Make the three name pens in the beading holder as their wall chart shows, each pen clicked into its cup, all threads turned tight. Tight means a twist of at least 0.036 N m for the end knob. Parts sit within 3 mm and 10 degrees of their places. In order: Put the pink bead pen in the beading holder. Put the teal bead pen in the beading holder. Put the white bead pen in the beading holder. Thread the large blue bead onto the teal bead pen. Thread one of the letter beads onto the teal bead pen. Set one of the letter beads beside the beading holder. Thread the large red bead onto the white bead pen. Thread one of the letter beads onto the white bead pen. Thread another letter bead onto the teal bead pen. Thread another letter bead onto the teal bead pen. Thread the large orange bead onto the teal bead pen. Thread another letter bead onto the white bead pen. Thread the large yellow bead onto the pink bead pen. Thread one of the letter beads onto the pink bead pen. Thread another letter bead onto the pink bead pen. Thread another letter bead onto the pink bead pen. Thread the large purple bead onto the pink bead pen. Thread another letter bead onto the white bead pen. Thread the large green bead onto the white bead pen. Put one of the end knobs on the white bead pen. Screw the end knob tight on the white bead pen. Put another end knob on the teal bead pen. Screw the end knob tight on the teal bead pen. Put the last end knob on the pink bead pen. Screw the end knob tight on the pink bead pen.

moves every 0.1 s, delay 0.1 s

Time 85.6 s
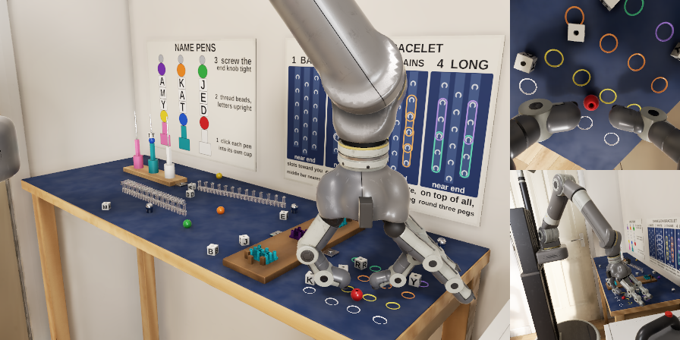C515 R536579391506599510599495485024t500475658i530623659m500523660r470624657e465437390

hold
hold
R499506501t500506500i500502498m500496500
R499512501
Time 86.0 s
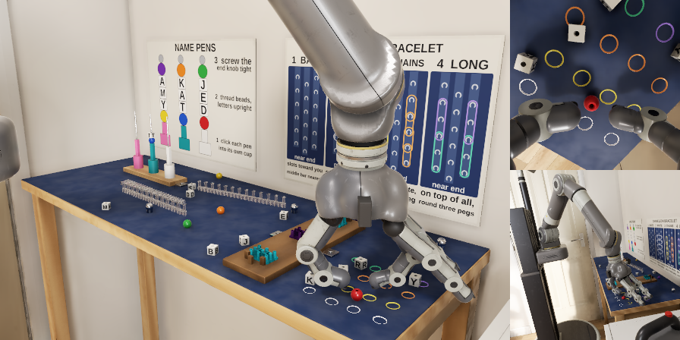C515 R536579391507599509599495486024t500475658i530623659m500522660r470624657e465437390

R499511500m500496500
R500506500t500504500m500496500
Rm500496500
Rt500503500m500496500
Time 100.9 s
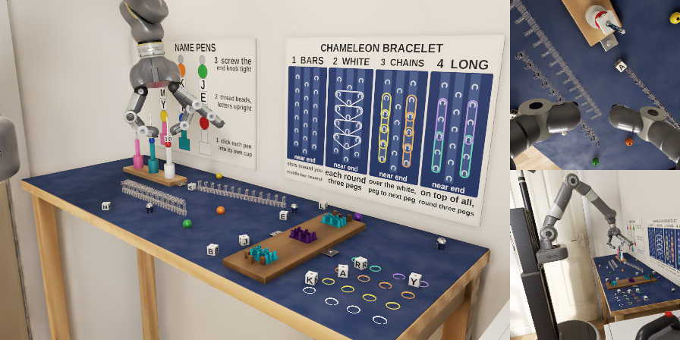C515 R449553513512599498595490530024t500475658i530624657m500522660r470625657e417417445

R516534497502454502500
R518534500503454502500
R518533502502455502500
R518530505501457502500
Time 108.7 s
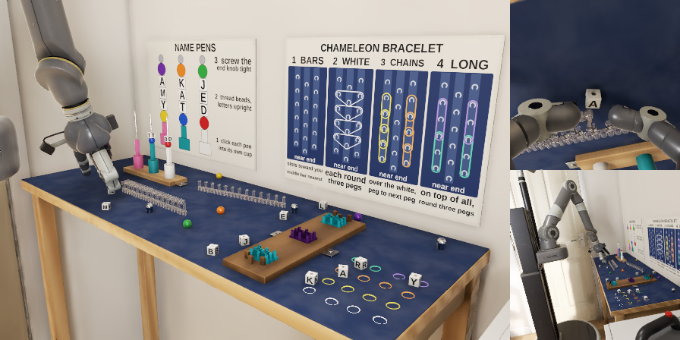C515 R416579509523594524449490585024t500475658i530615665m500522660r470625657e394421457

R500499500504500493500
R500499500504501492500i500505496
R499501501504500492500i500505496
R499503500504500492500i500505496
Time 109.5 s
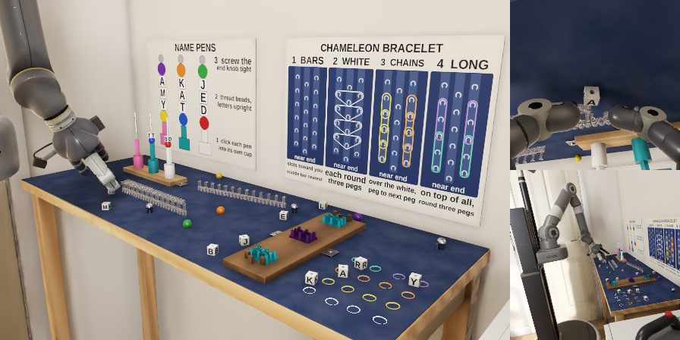C515 R416579509538586533447491585024t500475658i530624658m500522660r470625657e388424461

R501501500t500501500m500499500
R501507500500503500500t500505500m500495500
R501512500500506500500
R500511500t500505500m500495500
R499506500t500504500m500495500
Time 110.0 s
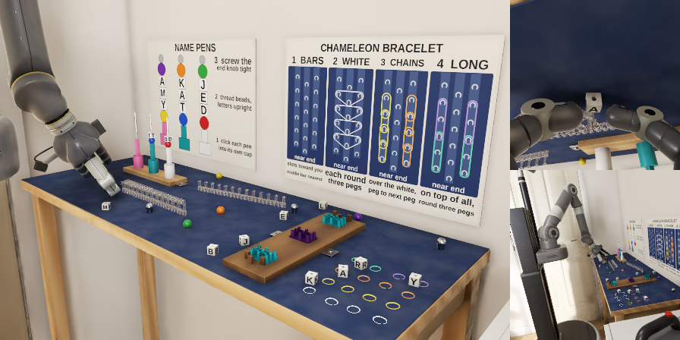C515 R416582509540586531451491587018t500478658i530625657m500519660r470625657e388426464

R500502499m500495500
Rt500503501m500495500
R499502501t500499500i500499501m500498498r500499501
Ri500493506m500497497r500494505
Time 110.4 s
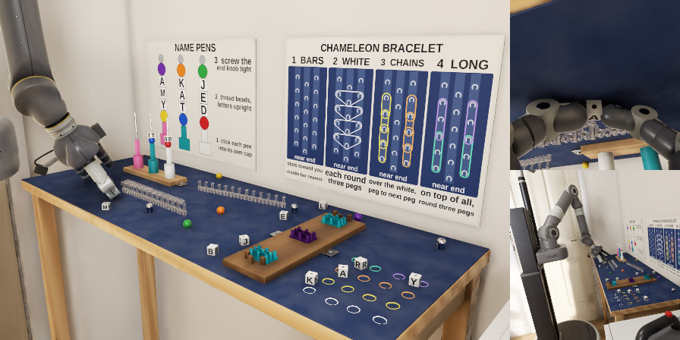C515 R416583509540586531452491587011t500481657i530625657m500515661r470625657e388427465

Rt500500499r500493506
Rt500502500i500492506m500495499r500493506
Ri500492506m500496499r500492506
hold
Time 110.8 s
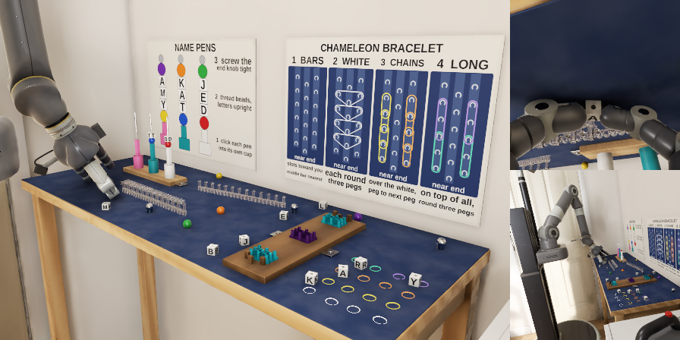C515 R416583509540586531452491587011t500480657i530621660m500514659r470619662e388427465

R500499499i500492506
R500496500499498501500r500495503
R497492500497492504500i500492506r500495503
R494489500495485508500i500492505m500497499r500495503
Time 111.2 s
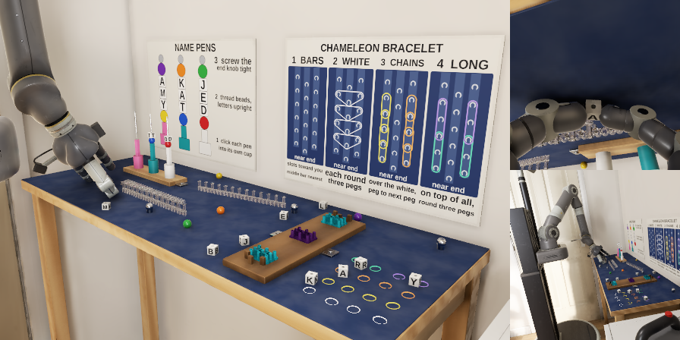C515 R416582509539587532451490587010t500480658i530615664m500514660r470612667e389426464

R491490502493481511500r500498501
R489494503491479512500i500498502
R488496504491479512500i500499501m500496498
R489497504491481511500i500498501r500499501e484500501
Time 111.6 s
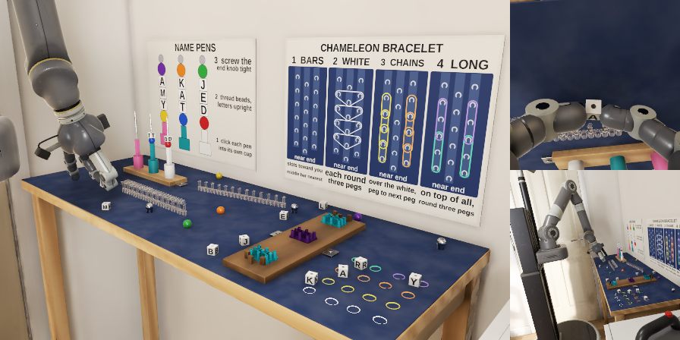C515 R412579510518594530431490572011t500481658i530608669m500514660r470607670e394421457

R491498504492484508500i500499501e474505507
R490498505492485507500i500498501r500498501
R492499503492485506500
R492499503491485506500i500499500
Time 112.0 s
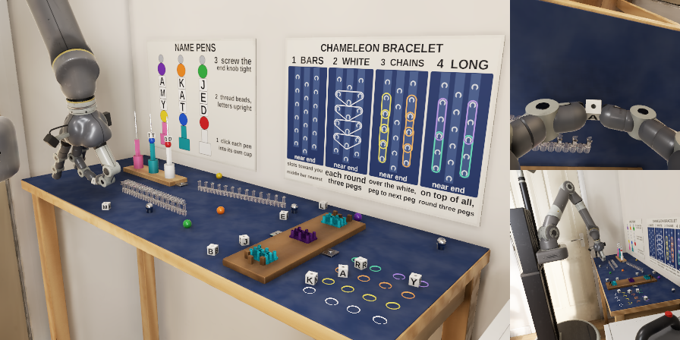C515 R406578511498598519416488553010t500481658i530607670m500514660r470606670e386422458

R487500505487479507500t500503499i500499500
R482500507482473508500
R480501507478469507500
R478502508476466504500
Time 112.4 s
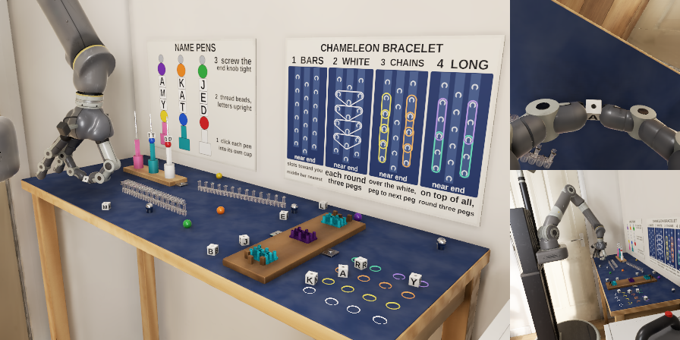C515 R400577512486599497404487525010t500481658i530605671m500514660r470605671e382428465

R476504508476466501500
R475506507476467498500
R480508505480472496500
R484510504486479496500e482534516
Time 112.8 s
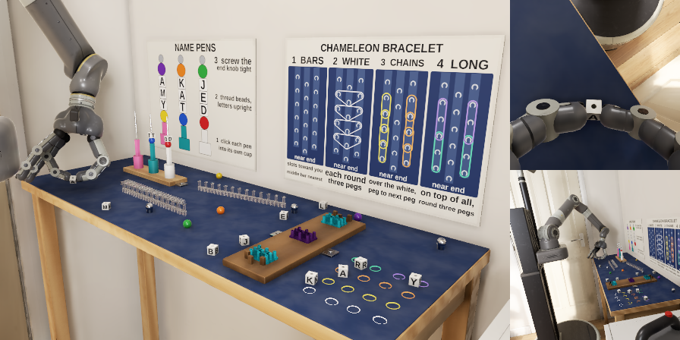C515 R391578514496590456403486480010t500481658i530605671m500514660r470605671e373446478

R490509502492487497500
R496507501497494499500
R499505500500498500500t500502499i500502499m500497499r500501500
Ri500503498r500502499
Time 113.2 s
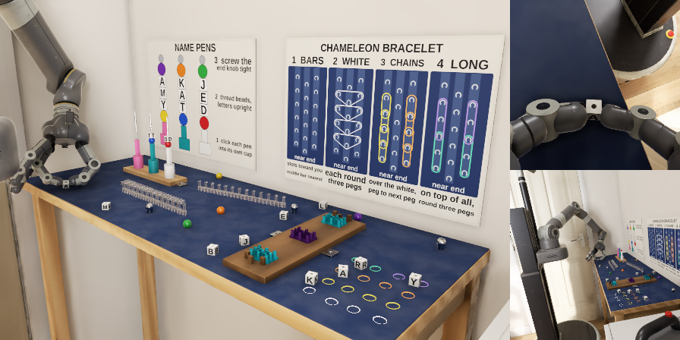C515 R387582515512583445409486461010t500481658i530605671m500514660r470605671e368456483

Ri500504498r500503498
R499499500500500500500i500504498r500503498
hold
R500500500m500497499
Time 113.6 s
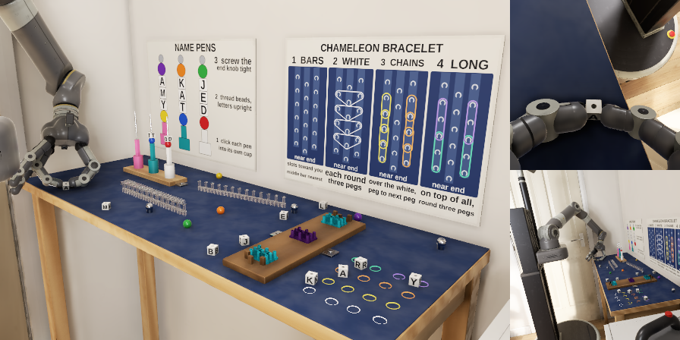C515 R387582515512583445409487460010t500481658i530609669m500514661r470608669e367456483

Rt500501500i500499500m500499500r500499500
R500501500t500499500m500501500
R500501500t500498500m500502500
Rt500497500m500503500
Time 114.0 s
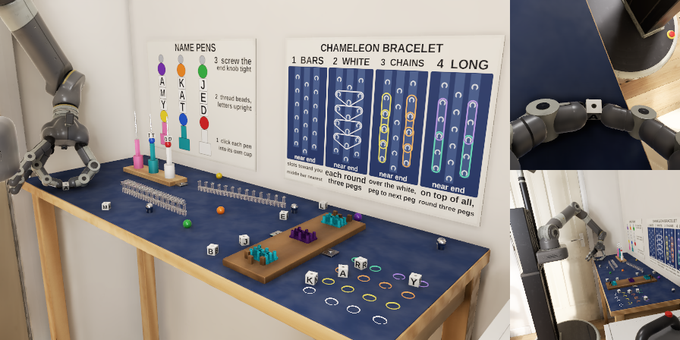C515 R387582515512583445409487460011t500481658i530609669m500515661r470608669e367457483

Rt500495500m500504499
Rt500493500i500506496m500506499r500506496
R500498500501498500500t500493501i500509494r500509494
R500494500502495501500t500494501i500512491r500510494e492492494
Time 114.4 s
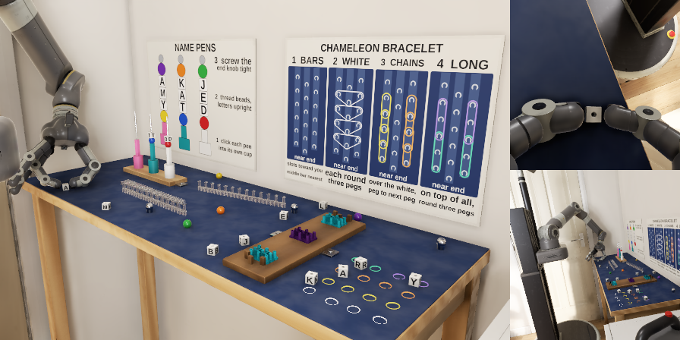C515 R386583515512583445409487460019t500477657i530610668m500519660r470609668e367457483

R500491499504487502500t500499500r500508494e478487487
R499491498507478503500t500502500i500507495r500508494e465482479
R498492498509470506500i500504497e465477473
R499494498510466508500i500503498
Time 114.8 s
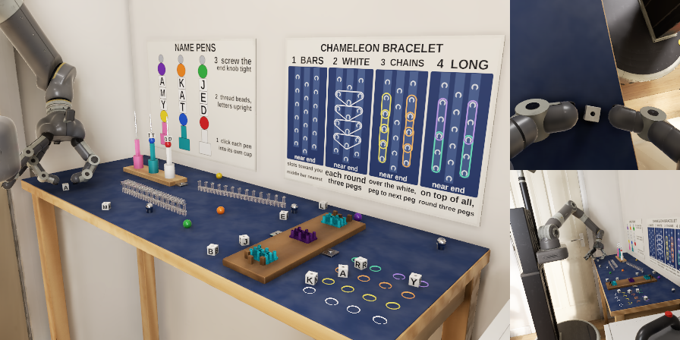C515 R387580515519587454419487442026t500473658i530622659m500522660r470620660e358451477

R501495498510464509500r500501499
R501496498509461511500i500503497
R500497498508460513500i500501499
R501498498506460514500i500501499
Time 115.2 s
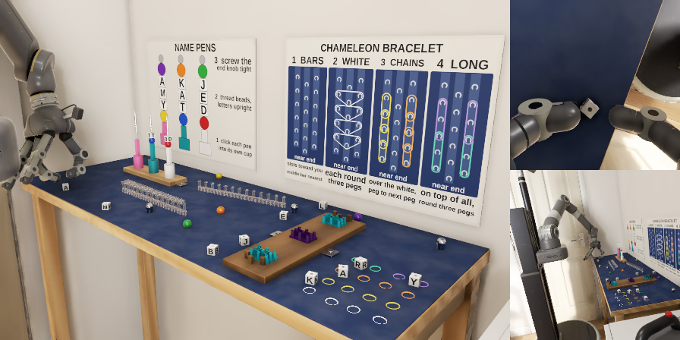C515 R387578515524595479465488407025t500475658i530624658m500523660r470624657e356438466

R502500499504462514500i500502498
R502502500501465514500
R502502500500471512500
R501502500500480509500
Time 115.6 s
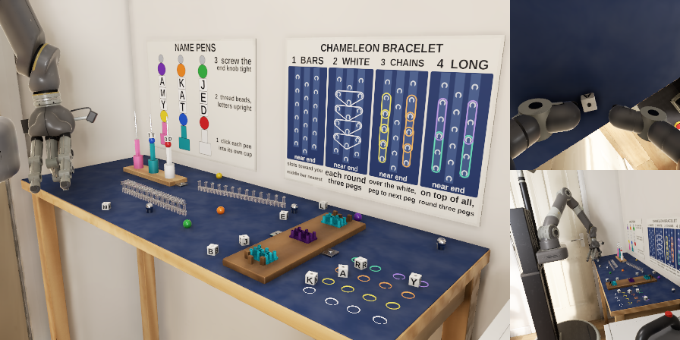C515 R387578515510599495524492403025t500475658i530623658m500523660r470624657e371428463

R500502500499488505500e512500503
hold
hold
hold
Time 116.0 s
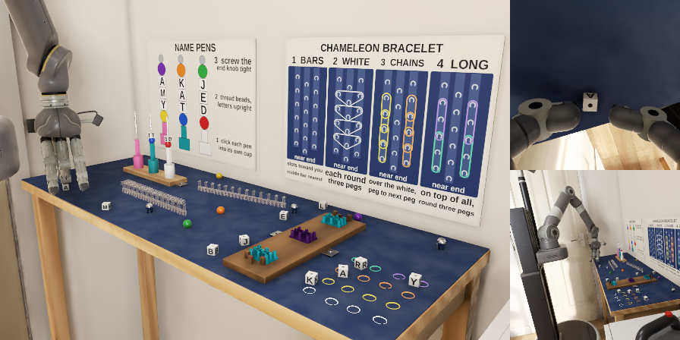C515 R387579515503600495544494411025t500475658i530623659m500523660r470624657e378428464

R501506501500502501500t500503500i500502498m500497500e496505504
R500512502500503501500t500505500m500495500e492509508
R500511501m500495500e493508506
R500506500t500504500m500495500e495504503
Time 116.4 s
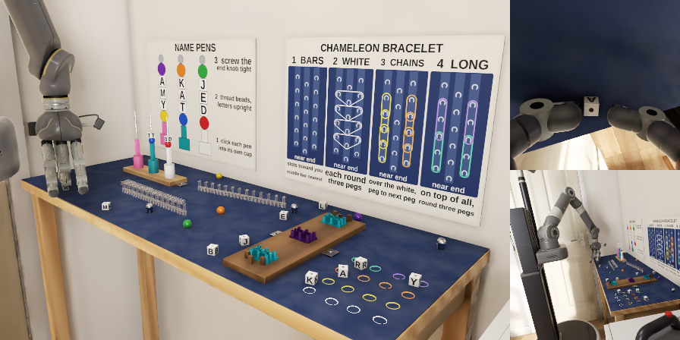C515 R387582516502600495542494410020t500477658i530622659m500520660r470624657e376430466

R500502499501500500500t500503500m500495500e497502501
R500501500t500503500m500495500e499500500
Rt500504500m500495500
Rt500500499i500501499m500498499r500499501
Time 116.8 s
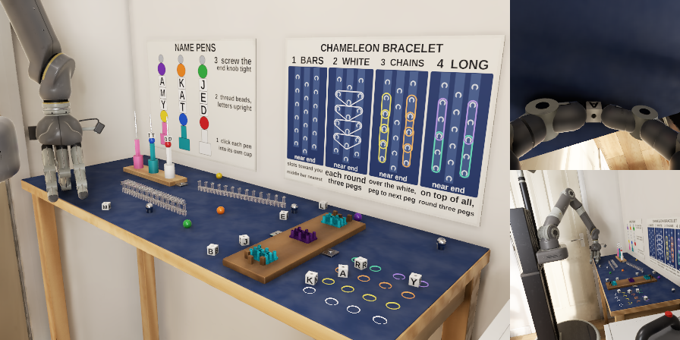C515 R387583516502600496542495409012t500480658i530622659m500515660r470624657e375431467

Rt500500498i500499501m500498498r500494505
R500499500i500497502r500493506
R500496500t500503499i500497502m500496498r500492506
R501491500500502500500i500497502r500493505e494496495
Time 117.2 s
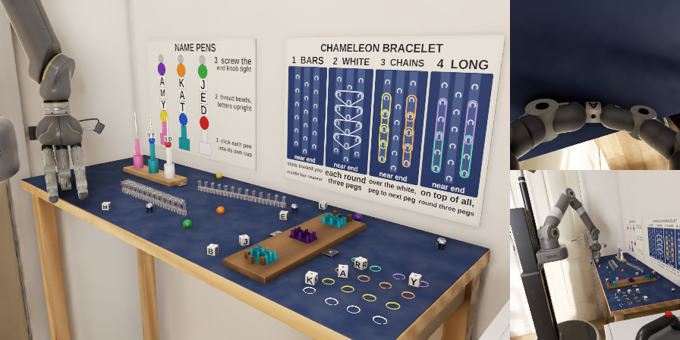C515 R387583516502600496542495409011t500480658i530620661m500514660r470620661e375431467

R504480502500507500500i500494504r500494504e488492490
R508467505500512500500i500493505r500496503e485488484
R515455509500519500500e489485480
R523449513499525500500e498485481
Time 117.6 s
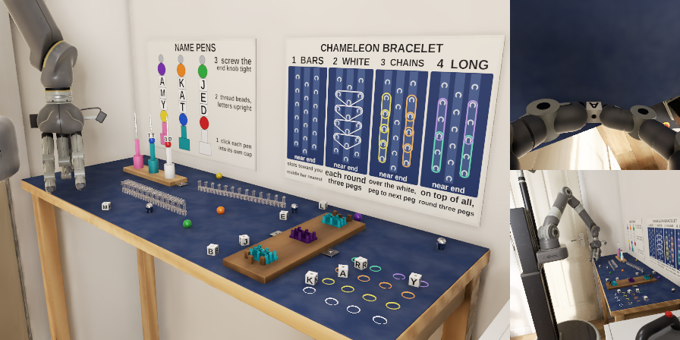C515 R389574517501600496532495405010t500481658i530614665m500514660r470613666e371427462

R531449517499528500500
R536453521499529500500
R542458524500529500500
R546464526500529500500
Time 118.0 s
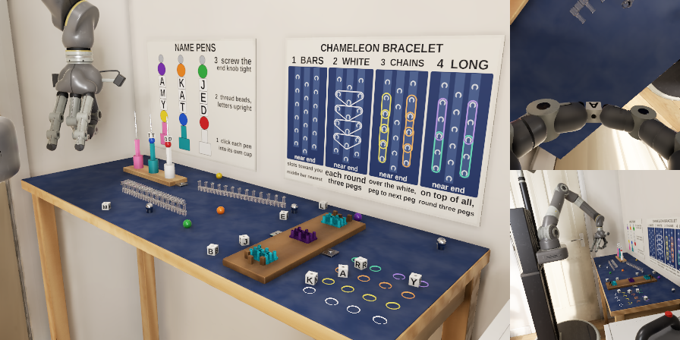C515 R401552524499600495492495400010t500481658i530611667m500514660r470611667e373422456

R550472528499530500500
R551480530499529500500
R547491527500525500500
R540500521500520500500
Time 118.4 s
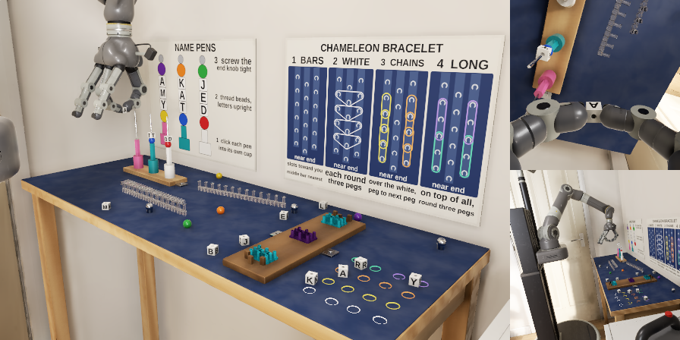C515 R421539537497600496449495414010t500481658i530611667m500514660r470611667e380426463

R526505513500513500500
R514506507501507499500
hold
hold
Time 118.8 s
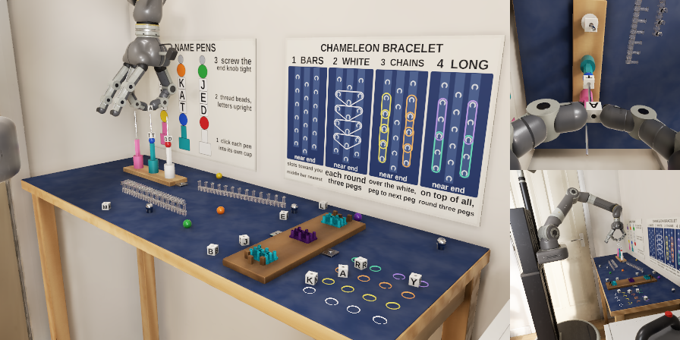C515 R433540544496600496432494427010t500481658i530611667m500514660r470611667e385433470

R501500500
hold
Ri500499501m500495498r500499501
R499501500499499500500t500503498i500494503m500493497r500495503
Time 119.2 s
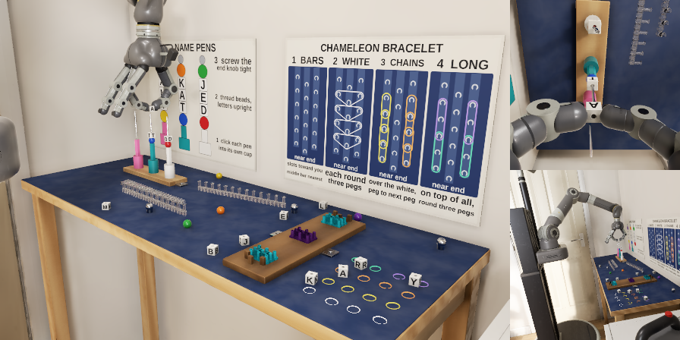C515 R434540544497600497431495427010t500481658i530611667m500514660r470611667e385433470

R499502500498498501500i500492505r500493504
R500503500498499501500t500504498i500492505r500493504
R501504500i500492504r500492505
R500507500i500493504r500492504
